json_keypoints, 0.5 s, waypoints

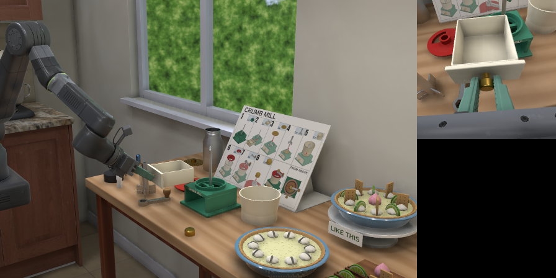R 404 -543 986, 79 -12 -60, -15 -99 0, 20. Base. Camera -342 -1798 1500, 60 76 -26, 79 -62 0
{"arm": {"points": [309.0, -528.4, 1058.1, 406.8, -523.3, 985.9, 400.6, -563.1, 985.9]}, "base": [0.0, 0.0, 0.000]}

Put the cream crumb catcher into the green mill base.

{"arm": {"points": [260.8, -583.1, 1000.9, 357.1, -588.3, 928.8, 353.7, -609.0, 928.8]}, "base": [0.0, 0.1, 0.000]}
